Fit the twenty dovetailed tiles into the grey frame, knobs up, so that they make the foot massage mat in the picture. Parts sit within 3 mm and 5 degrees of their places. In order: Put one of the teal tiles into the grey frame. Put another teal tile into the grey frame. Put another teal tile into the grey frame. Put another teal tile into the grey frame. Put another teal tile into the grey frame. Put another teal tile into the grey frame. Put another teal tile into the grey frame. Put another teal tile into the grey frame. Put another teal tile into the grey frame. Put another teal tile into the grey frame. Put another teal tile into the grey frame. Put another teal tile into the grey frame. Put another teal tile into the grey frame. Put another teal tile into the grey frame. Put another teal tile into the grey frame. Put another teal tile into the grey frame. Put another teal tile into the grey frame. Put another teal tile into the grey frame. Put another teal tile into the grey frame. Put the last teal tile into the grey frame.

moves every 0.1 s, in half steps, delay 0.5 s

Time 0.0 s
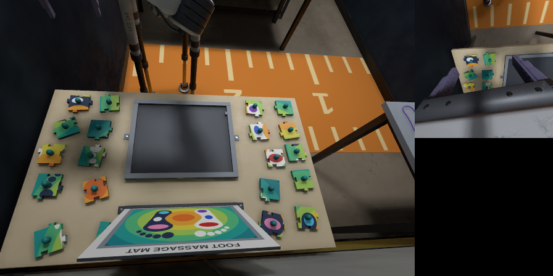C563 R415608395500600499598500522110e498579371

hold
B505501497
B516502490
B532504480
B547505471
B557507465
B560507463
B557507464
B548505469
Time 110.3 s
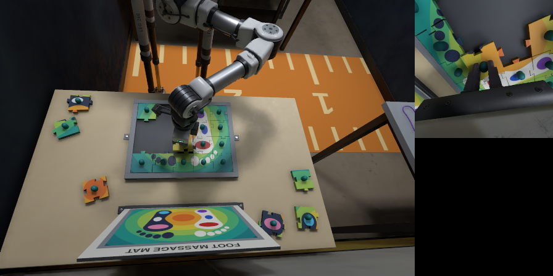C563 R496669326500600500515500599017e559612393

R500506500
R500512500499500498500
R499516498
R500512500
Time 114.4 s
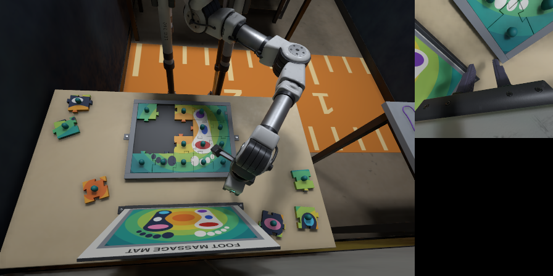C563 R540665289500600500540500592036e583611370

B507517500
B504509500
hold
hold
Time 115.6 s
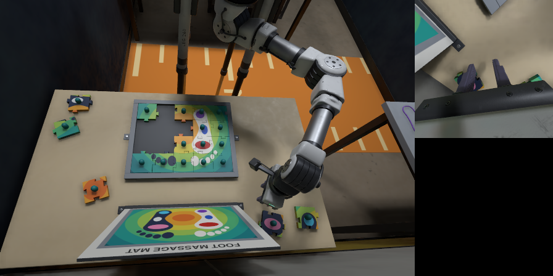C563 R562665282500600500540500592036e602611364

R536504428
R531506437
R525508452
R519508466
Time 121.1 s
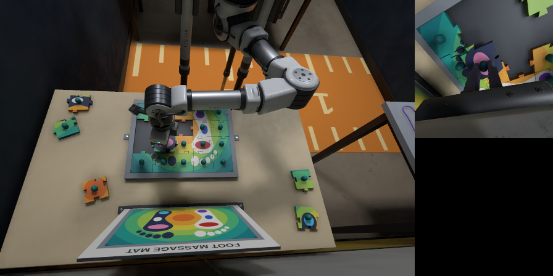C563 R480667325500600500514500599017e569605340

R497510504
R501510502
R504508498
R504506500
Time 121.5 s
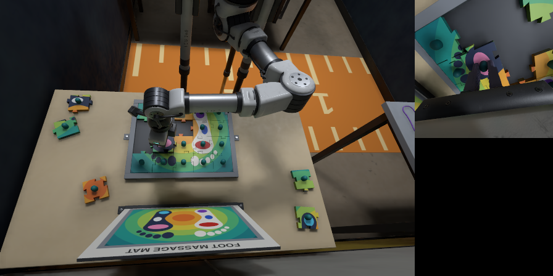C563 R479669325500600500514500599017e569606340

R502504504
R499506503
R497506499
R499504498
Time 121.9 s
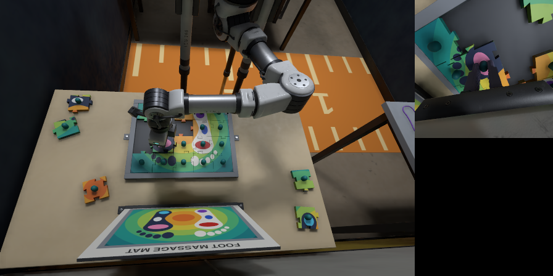C563 R479671326500600500514500599017e569607340

hold
hold
hold
R500506500
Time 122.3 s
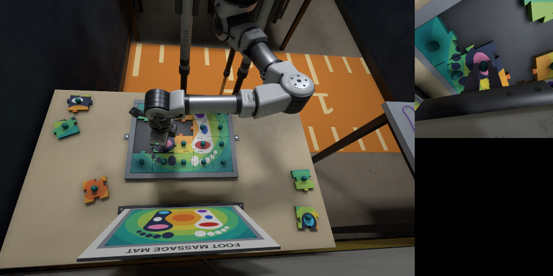C563 R479672326500600500514500599017e569608340

R500512500500500500510
R500510500500500500509
hold
R500500500
R500496500500500500509
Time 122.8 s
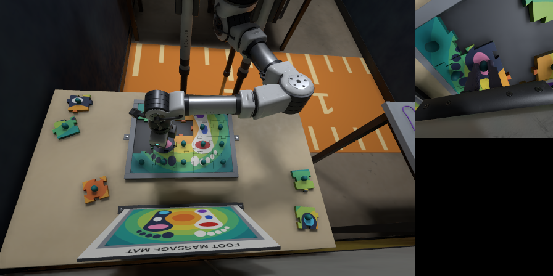C563 R479672326500600500514500599017e569608340

R505476497
R518452495
R556444487
R597454480
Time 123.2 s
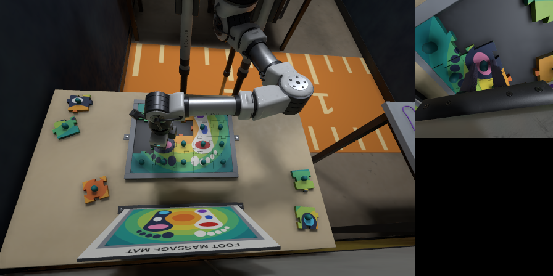C563 R479674326500600500514500599026e569609339

R628474474500502500500
R637490474
R639500470
R639500470
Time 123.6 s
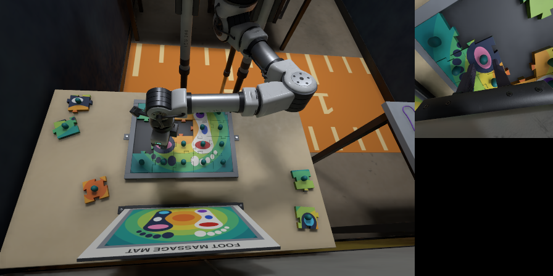C563 R484666325500600500514500599036e573605342

R642500471500502500500
R642500471
R642500471
R639500470499502498500
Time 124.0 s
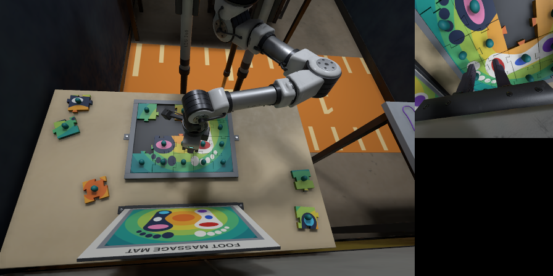C563 R511663319500600500515500599036e594604356

R639500470
R641500469
R642500471e524512548
R642500471e520514539
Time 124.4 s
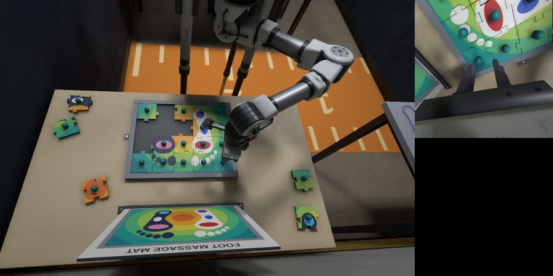C563 R539663313499600500516500599036e608606373

R639500470500502500500
R638500471
R626508474499502498500
R606510475
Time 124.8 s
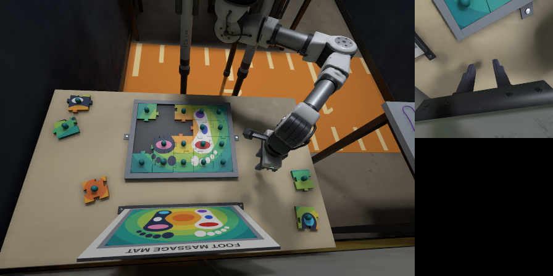C563 R568662307500600500517500599036e615608385

R574516483
R546518488
R520514495
hold
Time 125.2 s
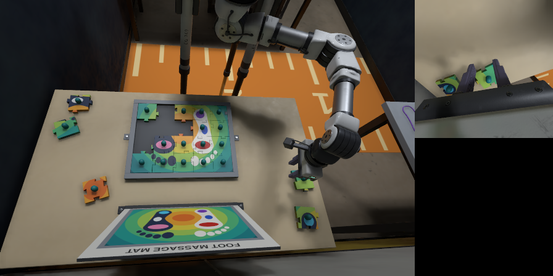C563 R596663301499600500518500598036e617610389

hold
R500500500
hold
R500512500
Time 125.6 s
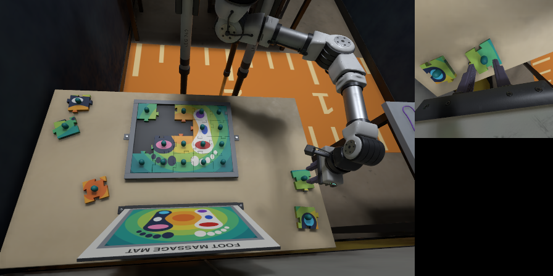C563 R607666298500600500518500598036e617612389

R498534501
R498546501500500500491
R500540500
R500522500
hold
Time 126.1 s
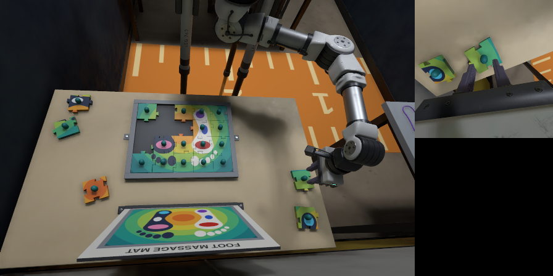C563 R607666298500600500518500598036e617612389

hold
R500500500500500500473
hold
hold
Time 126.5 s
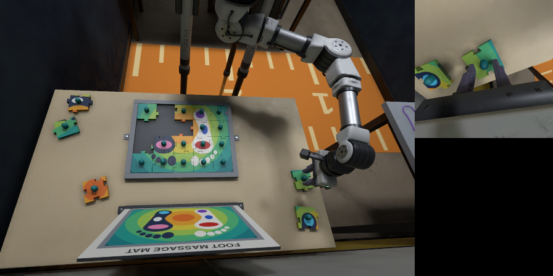C563 R607674298500600500518500598027e617616389

hold
hold
hold
R498474501
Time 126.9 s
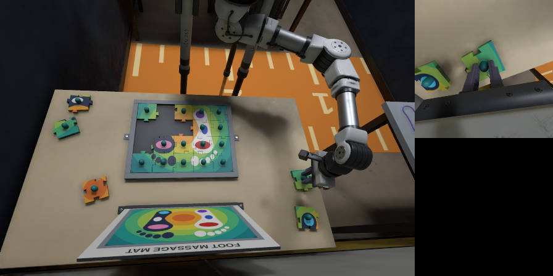C563 R607674298500600500518500598017e617616389

R488448504500496500500
R457428513500488500500
R420432524500478500500
R388454532500468500500
R371480538501462502500
R363496540501458502500
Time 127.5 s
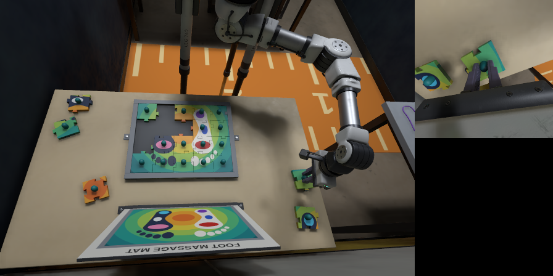C563 R606669299500600500517500599017e617613389

R363500540503458501500
R362500541503458501500e486494467
R360502542501460502500
R362502541501460502500
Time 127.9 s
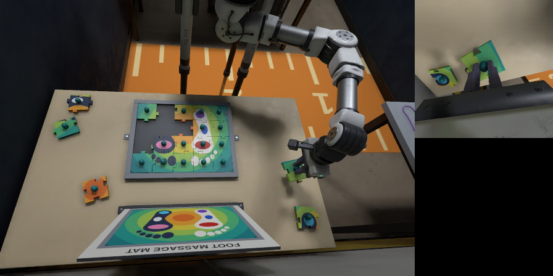C563 R586660305501600499497501600017e617607390

R362500541501460502500
R362498541501458502500
R362500541500458500500
R362500541500460500500
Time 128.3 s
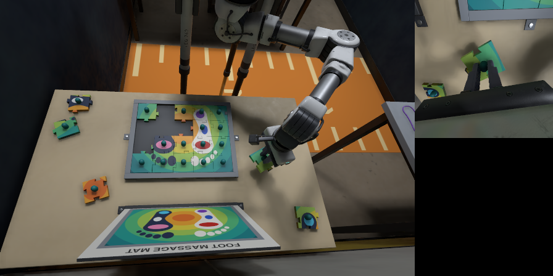C563 R558660313500600500468500595017e614605385

R362500541500460500500
R363500540501458502500
R363500540501458502500
R363500540501458502500e396482423
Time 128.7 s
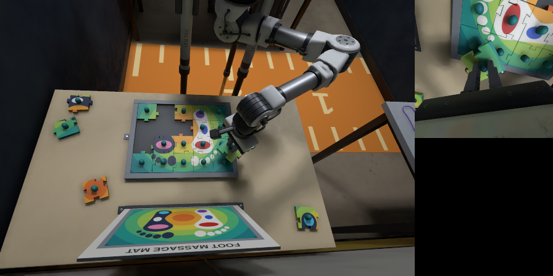C563 R530660321500600500443500582017e606600372

R363500540500460500500e387484427
R363500540500460500500
R366504541500460500500
R383516534501464502500
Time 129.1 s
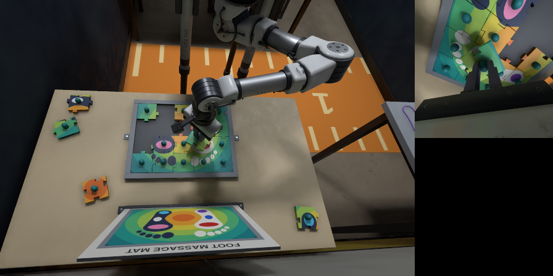C563 R503660330500600500422500562017e590595355

R406532527501470502500
R441540516501482502500
R469538509500490500500
R490524503
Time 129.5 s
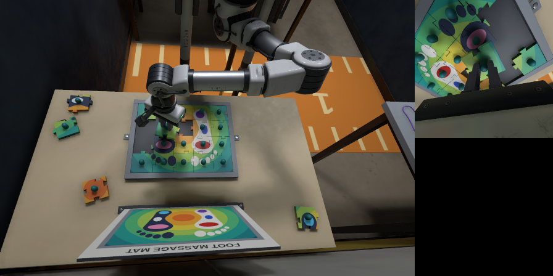C563 R472661339501600500406501535017e565591342

hold
hold
hold
R499502498
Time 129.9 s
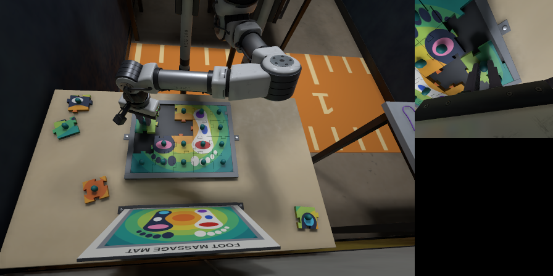C563 R461668342500600500403500524017e551593337

R499506498
R500514500
R500518500
hold
R502504499
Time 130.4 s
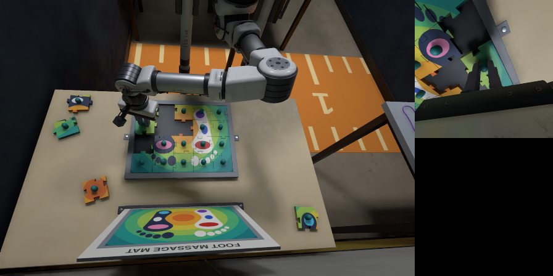C563 R461669342500600500403500524017e550593337

hold
hold
R500500500
R500504500
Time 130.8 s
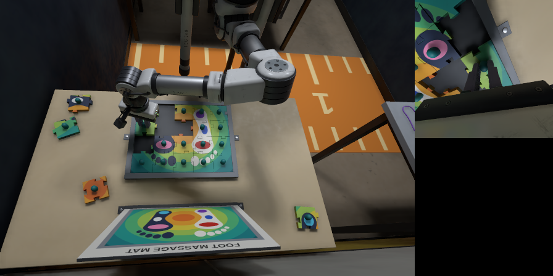C563 R461672342500600500403500524017e550595336

R498510501
R498512501500502500510
hold
R500502500
hold
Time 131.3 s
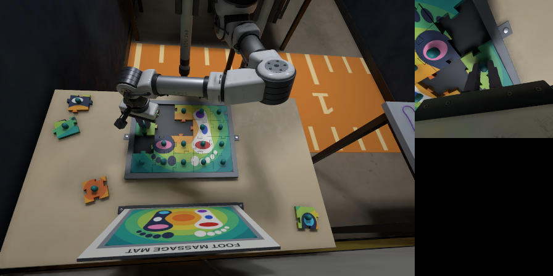C563 R461672342500600500403500524017e550595336

hold
hold
R498486501500502500510
R492462502500506500500
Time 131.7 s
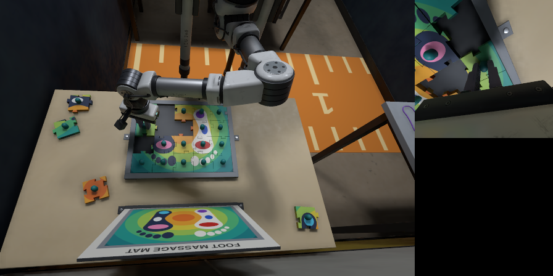C563 R461673342500600500403500524017e549595336

R471448510500522500500
R441450521500546500500
R409464533500572500500
R384482541501594502500
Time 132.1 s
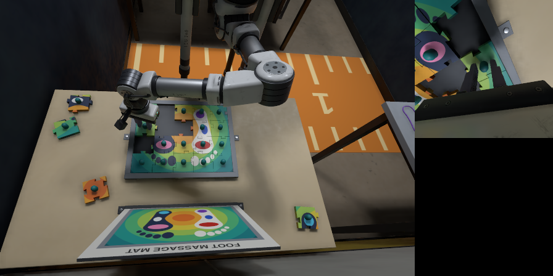C563 R461674342500600500403500525033e549595336

R371496547501604502500
R367502547499608503500
R365500548498608501500
R365502548498608501500
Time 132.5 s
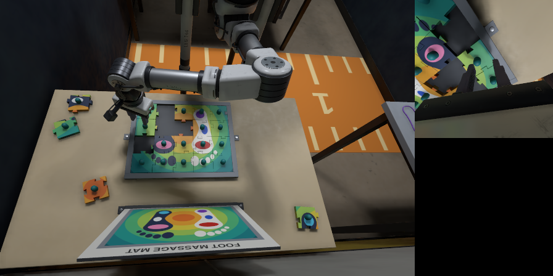C563 R453664345500600500411500545037e539593335

R373504546501602502500
R389510538501592502500
R414514530499572503500
R441520521499548503500
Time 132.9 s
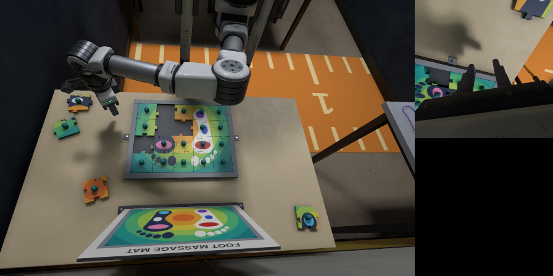C563 R427663354500600500463500593037e512599336

R467516510499526503500
hold
R497502499500502500500
R500500500500500500500
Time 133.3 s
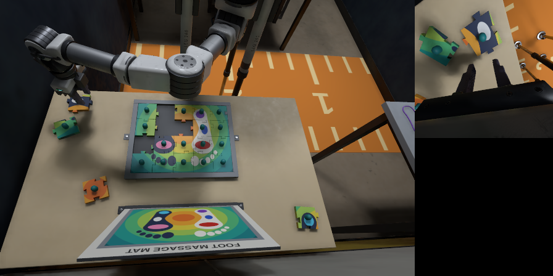C563 R402664363501600500530499595037e489604344

hold
R500504500
R499522498
R499542498500500500491
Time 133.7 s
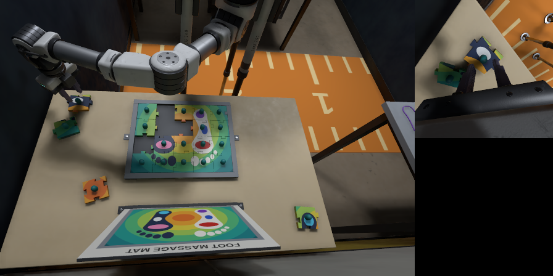C563 R397666366500600500546500589037e485606346

R500544500
R500532500
R500514500
hold
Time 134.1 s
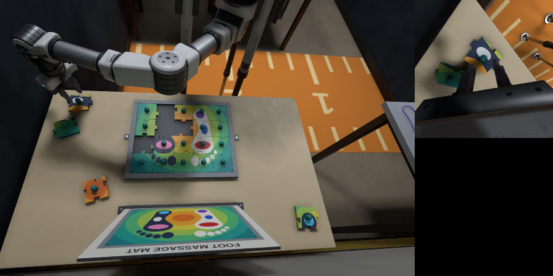C563 R396668366500600500546500589037e485606346

R500500500
R500500500500500500473
hold
hold
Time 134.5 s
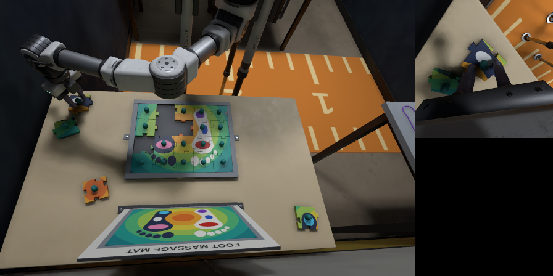C563 R396674365500600500546500589027e485610346

hold
hold
hold
R502476499
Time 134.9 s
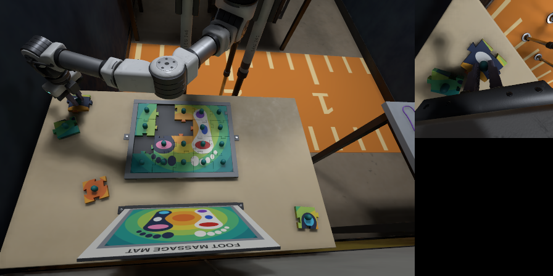C563 R396674365500600500546500589017e485610346

R508452498500496500500
R536432491500482500500
R568432484500464500500
R600452472500448500500
R618476467499438498500
R628494465501434497500e624484462
R629498466502432499500
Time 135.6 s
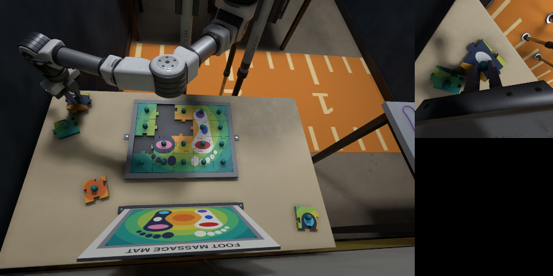C563 R399667365500600500542500591017e488605345

R630500466502432499500
R630500466501432497500
R629500466501432497500
R629502466502432499500
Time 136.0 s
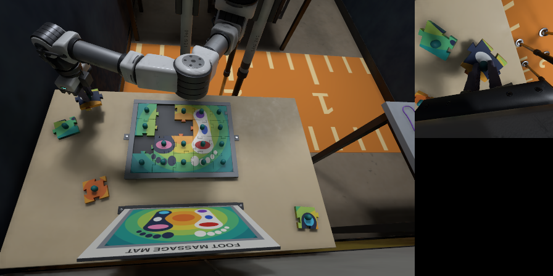C563 R418660360499600499509501600017e510599337

R630504466500432500500
R627506467499434498500
R605520474501444497500
R580534480502458499500
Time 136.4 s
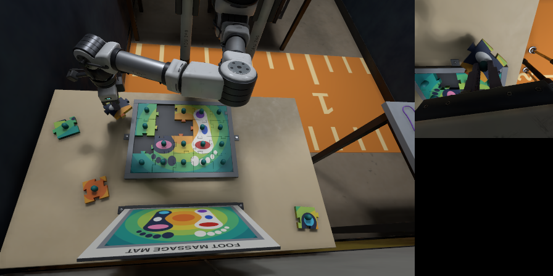C563 R444660353500600500463500593017e536595335

R549540486502474499500
R525534492500486500500
R508522498
hold
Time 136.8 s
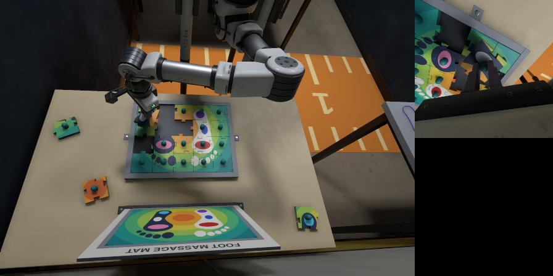C563 R469661346500600499425500566017e562592340

hold
hold
R500502500
R500508500
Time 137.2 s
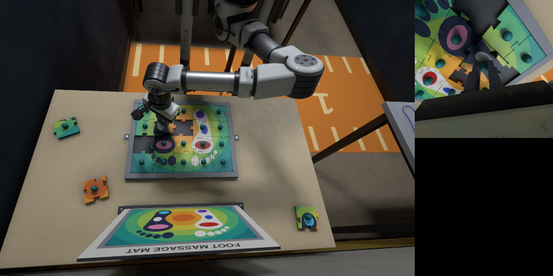C563 R478668343500600500415500553017e568595342

R500514500e496512496
R500518500e497514495
R500512500e498510496
hold
hold
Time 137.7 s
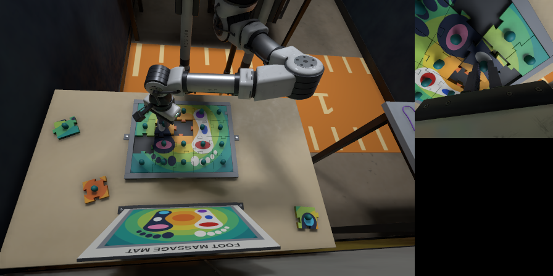C563 R479669343500600500415500553017e568595342

hold
R500506500
R500512500500500500510
R500512500
